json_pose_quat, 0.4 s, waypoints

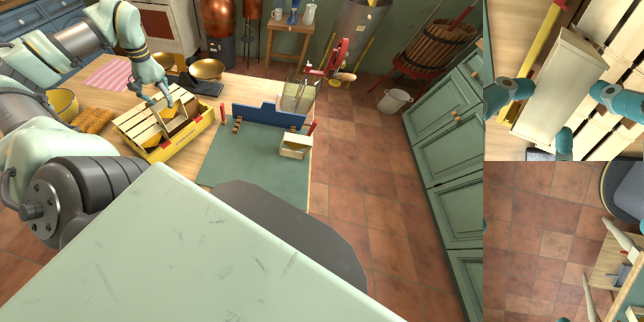R 290 -459 1138, 0 0 -100, 0 100 0, 142, tips 0 -82 147, 71 41 147, -71 41 147. L 345 548 1004, 0 -1 -100, -81 59 -1, 55, tips 0 35 146, 33 -19 147, -30 -17 146. Base. Head 32 59. Camera 80 37 1401, 43 27 -86, 53 -85 0
{"right": {"position": [0.290, -0.459, 1.138], "rotation": [0.000, 0.000, 1.000, 0.001], "gripper": 0.142, "thumb": [0.000, -0.082, 0.147], "index": [0.071, 0.041, 0.147], "middle": [-0.071, 0.041, 0.147]}, "left": {"position": [0.345, 0.548, 1.004], "rotation": [0.001, 0.454, -0.891, 0.006], "gripper": 0.055, "thumb": [0.000, 0.035, 0.146], "index": [0.033, -0.019, 0.147], "middle": [-0.030, -0.017, 0.146]}, "base": [0.000, 0.000, 0.000], "head": [0.564, 1.033]}

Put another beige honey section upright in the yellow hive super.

{"right": {"position": [0.290, -0.460, 1.137], "rotation": [-0.001, 0.000, 1.000, 0.000]}, "left": {"position": [0.340, 0.541, 0.937], "rotation": [-0.033, 0.453, -0.890, -0.044], "gripper": 0.040, "thumb": [0.000, 0.034, 0.146], "index": [0.030, -0.016, 0.147], "middle": [-0.029, -0.016, 0.145]}, "head": [0.562, 1.033]}
